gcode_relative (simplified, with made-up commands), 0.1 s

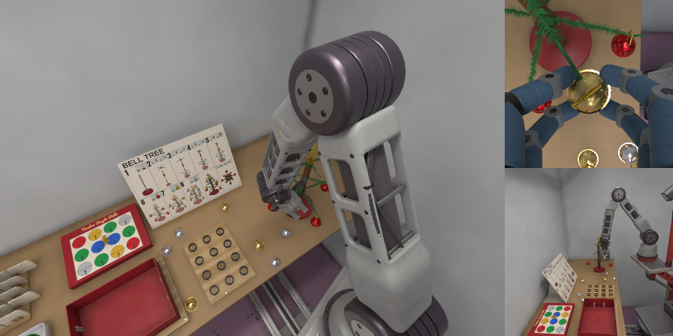R 549 -203 178, -10 -45 -89, -98 21 1, 20, tips 19 -19 146, 18 18 146, -18 16 145, -18 -16 146. Base. Camera 360 223 939, 43 -46 -78, -73 -68 0

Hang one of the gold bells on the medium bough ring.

G91 G1 X1.6 Y-5.7 Z-3.8 A0.4 B-0.4 C0.0 S5.6
